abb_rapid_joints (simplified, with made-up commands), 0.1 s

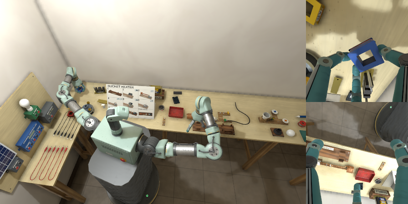R joints 154 76 -124 112 -123 144 69, 330 -437 256, 0 0 -100, 0 100 0, 142, tips 0 -82 147, 71 41 147, -71 41 147. L joints 106 74 -106 54 -122 112 2, 416 687 89, 0 -1 -100, 51 86 -1, 47, tips 0 54 146, 17 -12 147, -17 -12 147. Torso joints 265. Base. Camera -382 -422 1300, 58 25 -77, 38 -93 -2
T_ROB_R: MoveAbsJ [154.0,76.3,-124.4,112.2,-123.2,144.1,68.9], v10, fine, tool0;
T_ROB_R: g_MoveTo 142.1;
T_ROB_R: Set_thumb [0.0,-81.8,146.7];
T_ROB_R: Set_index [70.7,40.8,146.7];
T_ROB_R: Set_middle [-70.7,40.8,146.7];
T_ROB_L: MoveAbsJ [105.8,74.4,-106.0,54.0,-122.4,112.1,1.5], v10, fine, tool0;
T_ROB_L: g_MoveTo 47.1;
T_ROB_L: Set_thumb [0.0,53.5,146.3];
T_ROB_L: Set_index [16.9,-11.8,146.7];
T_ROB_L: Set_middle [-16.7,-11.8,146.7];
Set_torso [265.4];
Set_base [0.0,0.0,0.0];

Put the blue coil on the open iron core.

T_ROB_R: MoveAbsJ [154.0,76.2,-124.4,112.0,-123.2,144.1,68.9], v10, fine, tool0;
T_ROB_L: MoveAbsJ [110.2,70.4,-106.1,51.9,-127.1,119.3,20.3], v300, fine, tool0;
T_ROB_L: g_MoveTo 32.0;
T_ROB_L: Set_thumb [0.0,29.6,143.3];
T_ROB_L: Set_index [13.1,2.7,141.8];
T_ROB_L: Set_middle [-12.8,1.0,142.2];
Set_base [0.1,0.0,0.0];
